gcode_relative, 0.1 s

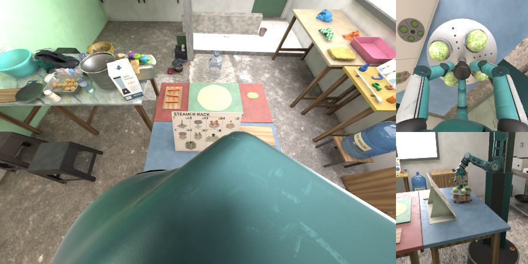R 60 -308 149, -1 0 -100, -64 77 1, 35, tips 0 -26 152, 23 13 152, -22 13 152. Base. Head -52 62. Camera 70 -51 914, 29 -37 -88, -79 -62 0

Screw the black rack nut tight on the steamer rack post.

G91 G1 X-0.7 Y-0.2 Z-0.2 A0.2 B0.3 C10.6 S36.9
M100 (thumb) 0.0 -0.9 0.1
M100 (middle) -1.3 0.7 -0.1
